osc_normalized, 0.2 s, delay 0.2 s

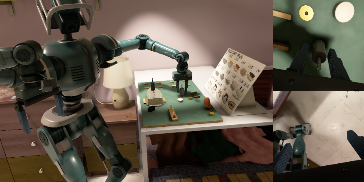R 307 -370 275, 0 0 -100, 0 -100 0, 110. L 373 521 54, 0 0 -100, -79 -62 0, 39. Base. Camera 901 -714 603, -53 76 -38, 83 56 -6

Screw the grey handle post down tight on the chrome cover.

[0.000, 0.000, 0.000, 0.000, 0.000, 0.000, -1.00, 0.000, 0.000, -0.002, 0.000, 0.000, 0.000, 0.72, 0.000, 0.000, 0.000]
